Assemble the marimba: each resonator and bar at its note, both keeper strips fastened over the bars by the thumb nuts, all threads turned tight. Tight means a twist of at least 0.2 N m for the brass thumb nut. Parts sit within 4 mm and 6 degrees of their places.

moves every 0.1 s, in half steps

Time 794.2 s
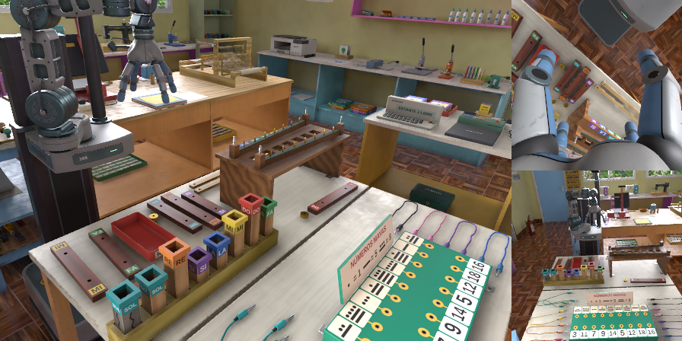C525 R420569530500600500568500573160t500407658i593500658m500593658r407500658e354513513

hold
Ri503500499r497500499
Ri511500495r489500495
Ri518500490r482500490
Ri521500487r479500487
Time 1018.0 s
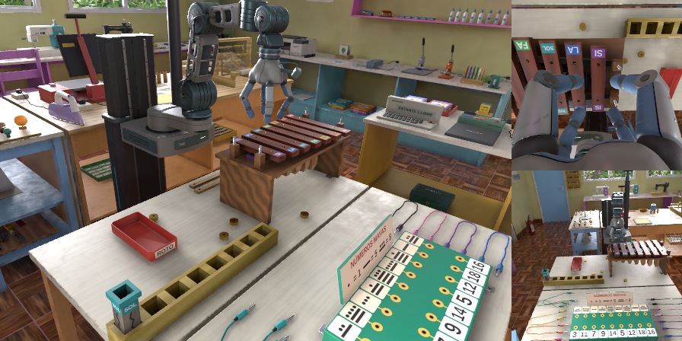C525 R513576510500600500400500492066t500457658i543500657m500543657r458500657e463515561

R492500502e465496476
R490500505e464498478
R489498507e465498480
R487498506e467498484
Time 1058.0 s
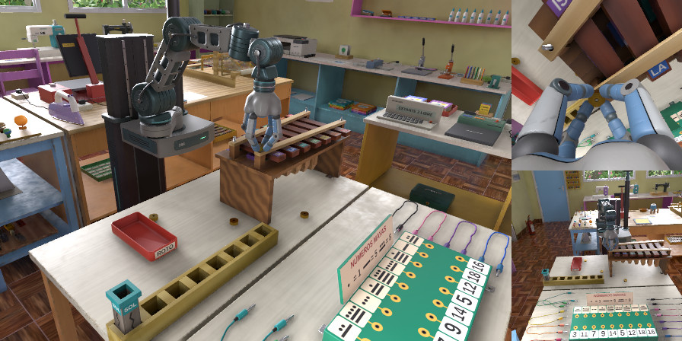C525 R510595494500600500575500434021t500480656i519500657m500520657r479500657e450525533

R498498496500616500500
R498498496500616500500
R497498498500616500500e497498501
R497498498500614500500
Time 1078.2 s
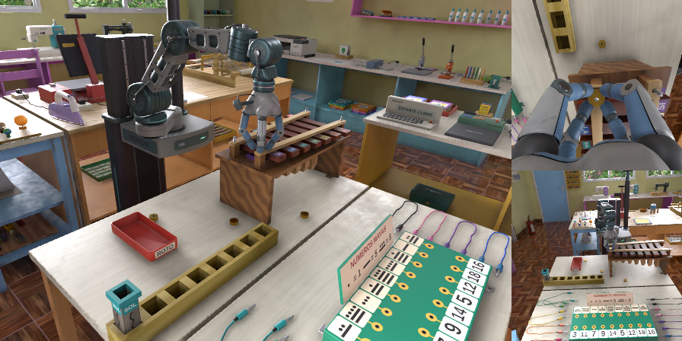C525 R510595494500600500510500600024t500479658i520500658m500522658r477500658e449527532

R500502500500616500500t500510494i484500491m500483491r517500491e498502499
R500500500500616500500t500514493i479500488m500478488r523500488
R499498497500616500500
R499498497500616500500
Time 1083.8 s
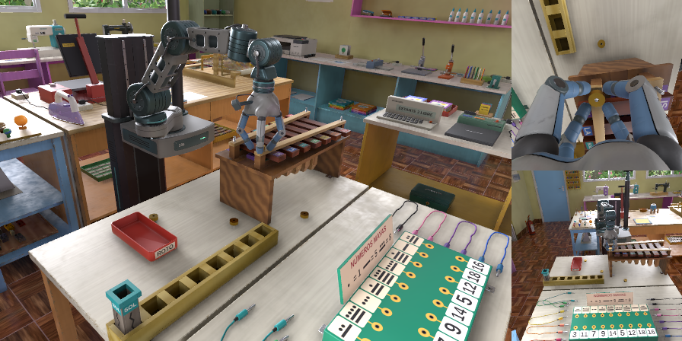C525 R510595494500600500494500600034t500473657i527500657m500527657r473500657e448528532

R500500500500386500500
R500500500500386500500e498510496
R500498500500410500500
R500500500500454500500
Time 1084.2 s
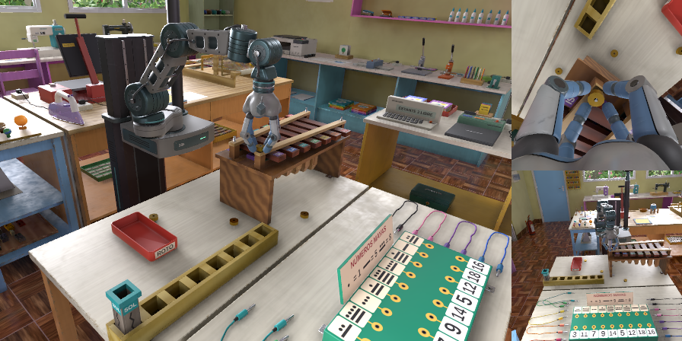C525 R510595494500600500431500572034t500473657i527500657m500527657r473500657e448529531

R500500500
hold
hold
R500500500500504500500t500504500i496500500m500495500r505500500
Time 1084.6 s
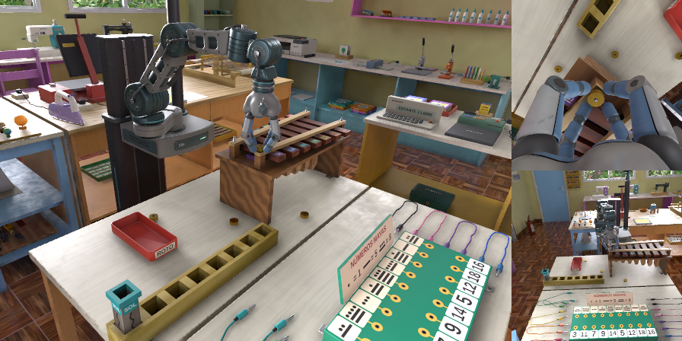C525 R510595494500600500430500571034t500473657i527500657m500527657r473500657e448529531

R500500500500516500500
R500500500500554500500t500505500i496500500r505500500
R500500500500592500500t500505500i496500500m500495500r501500500
R500500500500610500500t500499500i496500500m500499500
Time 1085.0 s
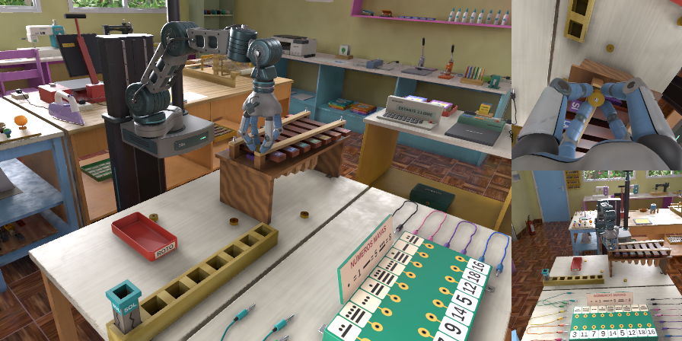C525 R510595494500600500469500595024t500479658i522500657m500522658r476500658e448528531

R500500500500614500500t500498500i496500501m500500499r499500500
R500500500500616500500i496500501m500501500e500500500
R500500500500616500500t500503499i497500498m500495498r504500498
R500500500500614500500t500509497i489500494m500486495r513500495
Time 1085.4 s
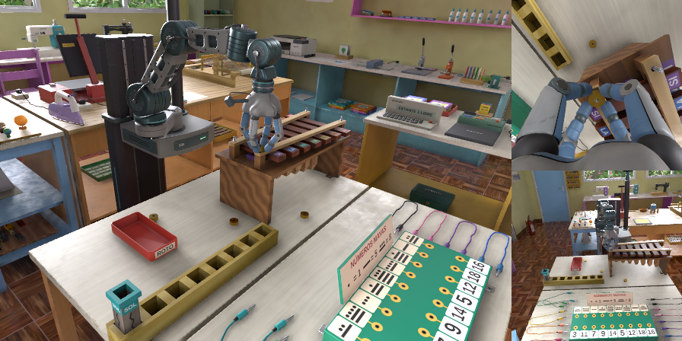C525 R510595494500600500550500587025t500478657i520500658m500523658r477500657e448528532

R503500499500614500500t500513494i482500489m500479490r520500490
R501500498500616500500t500512494i480500489m500478489r521500490
R499500497500616500500
R500500496500616500500r522500489e499502497
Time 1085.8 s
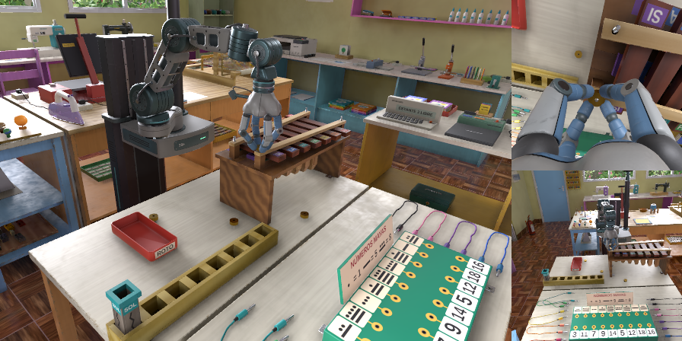C525 R510595494500600500597500523021t500481656i519500657m500520657r479500657e449526533

R499498497500616500500r519500490
R499498497500618500500
R499500497500620500500
R499500494500618500500
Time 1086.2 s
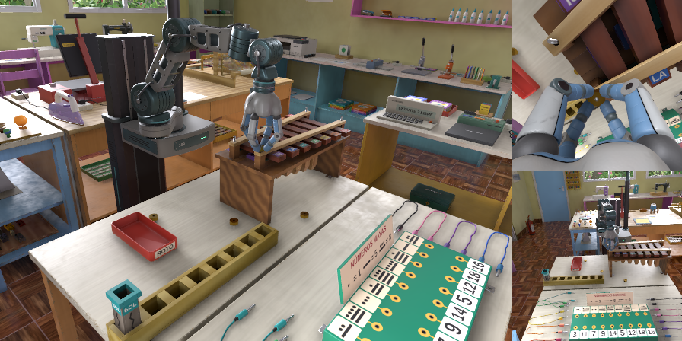C525 R510595494500600500582500443021t500480656i520500657m500520657r480500656e449526533

R499500497500618500500
R498500499500618500500
R498500499500618500500e497498501
R498500499500618500500
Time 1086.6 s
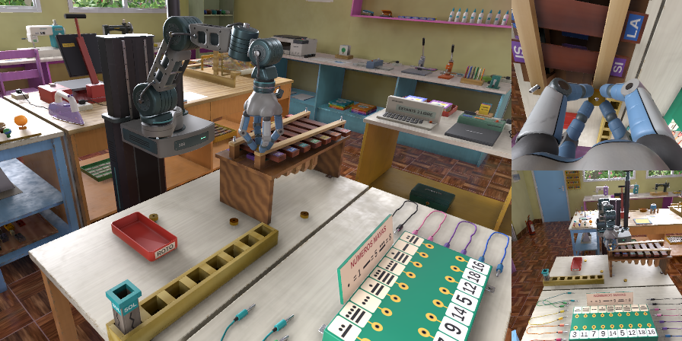C525 R510595494500600500513500401021t500480656i520500657m500520657r480500656e450525533

R498500499500618500500
R498500499500618500500m501481489r517500491
R498500499500618500500m501480489
R498500499500618500500i478499488m501481490
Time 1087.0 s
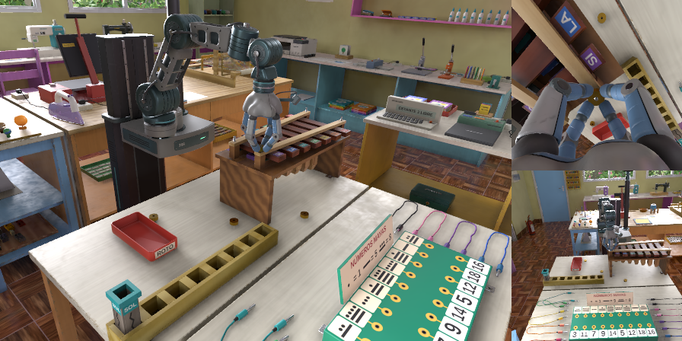C525 R510595494500600500435500424021t500479657i520500657m500519656r480500656e450523534

R498500499500618500500i479499488m502483491r517499492e501498503
R498500499500618500500i479499489m502482491r517499492
R502500501500618500500i479499489m502483491r518499491
R502500501500618500500t500515493i481499490m502485492r519499491
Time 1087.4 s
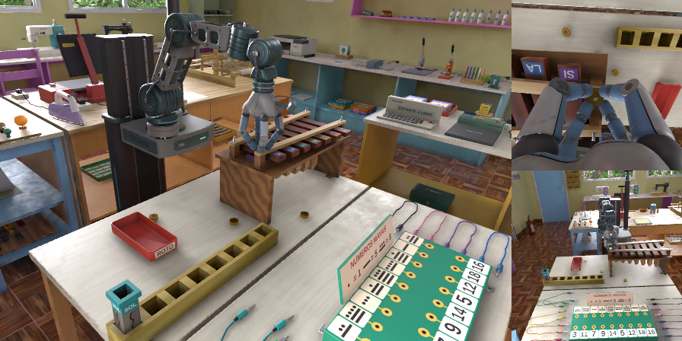C525 R510595494500600500400500497021t500479657i519500657m500519656r479500657e451523535

R499500502500610500500i481498489m502484491r519498490
R499500502499572502500i481498489m502482490r520498489
Ri483498491m502484492r521498489
R503500499500506500500i483498491m502484492r521498489
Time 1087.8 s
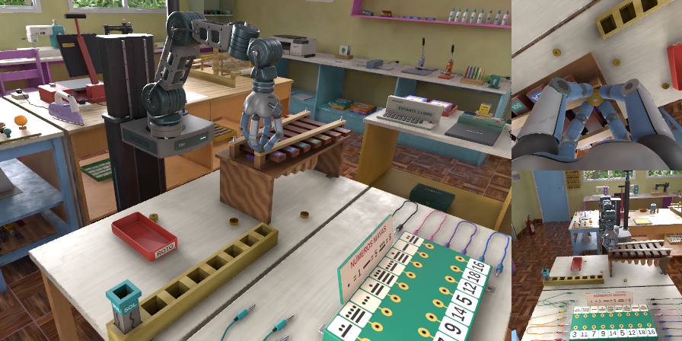C525 R510595494500600500407500537022t500479657i518500656m500519656r478500657e452522536

Ri482498490m502483491r521498489
Ri482498490m502483491r521498489
Ri482497490m502483491r521497489
R500500500500498500500t500507497i491499496m501491496r511499495
R500500500500494500500t500499500i500500501m500499500r499500500
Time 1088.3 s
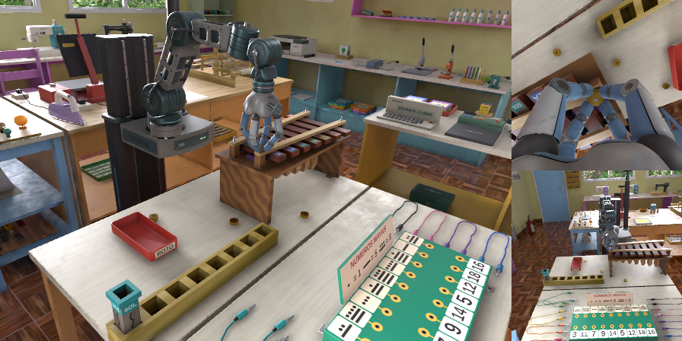C525 R510595494500600500407500537022t500479657i519500656m500519657r478500657e452522536

R500500500500468500500t500498500i502500500m500502500r498500500
R500500500500430500500t500496500i504500500m500504500r496500500e494506491
R502500501500402500500i503500499
R500500500500390500500
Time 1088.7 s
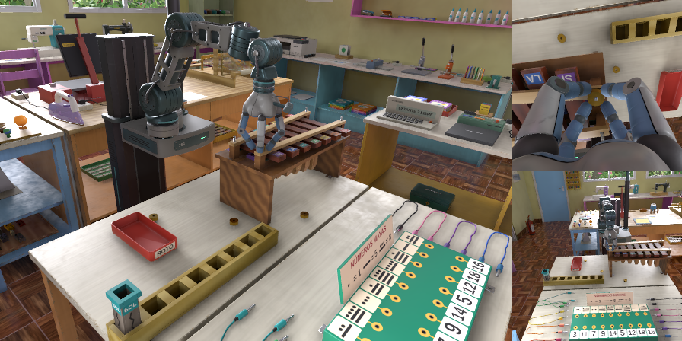C525 R510595494500600500400500494030t500474657i523500657m500523657r474500657e451522535

R500500500500388500500i503500500m500503500
R500500500500390500500t500499500i503500500
R498500499500390500500i503500500m500503500
R500500500500390500500i502500500
